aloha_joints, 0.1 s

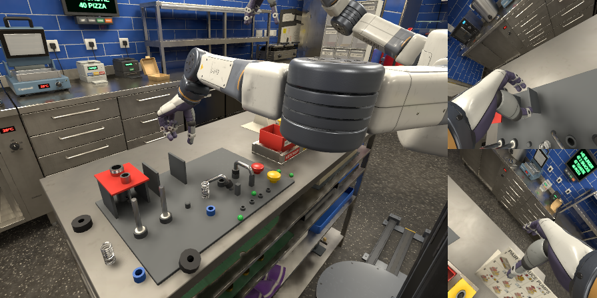R joints 112 25 -69 74 -107 100 -135, 623 -125 445, 0 0 -100, 100 0 0, 96, tips 15 -12 123, 21 106 124, 4 106 125, -13 107 122, -28 104 102. L joints 95 57 -95 90 72 -59 39, 654 325 147, -1 -2 -100, -100 0 1, 47, tips 15 -16 125, 24 -78 125, 7 -78 125, -10 -40 66, -21 -39 60. Torso joints 668. Base. Camera 233 792 421, 46 -77 -45, -86 -51 0
[1.666, 0.995, -1.662, 1.568, 1.255, -1.027, 0.685, 0.49, 0.015, -0.016, 0.125, 0.024, -0.078, 0.125, 0.007, -0.078, 0.125, -0.010, -0.040, 0.066, -0.021, -0.039, 0.060, 1.961, 0.429, -1.196, 1.284, -1.873, 1.753, -2.359, 1.00, 0.015, -0.012, 0.123, 0.021, 0.106, 0.124, 0.004, 0.106, 0.125, -0.013, 0.107, 0.122, -0.028, 0.104, 0.102, 0.668, 0.000, 0.000, 0.000]

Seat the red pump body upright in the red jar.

[1.643, 0.978, -1.648, 1.386, 1.234, -1.028, 0.679, 0.49, 0.015, -0.016, 0.125, 0.024, -0.078, 0.125, 0.007, -0.078, 0.125, -0.010, -0.040, 0.066, -0.021, -0.039, 0.059, 1.961, 0.429, -1.196, 1.283, -1.873, 1.752, -2.359, 1.00, 0.015, -0.012, 0.123, 0.021, 0.106, 0.124, 0.004, 0.106, 0.125, -0.013, 0.107, 0.122, -0.028, 0.104, 0.102, 0.668, 0.000, 0.000, 0.000]
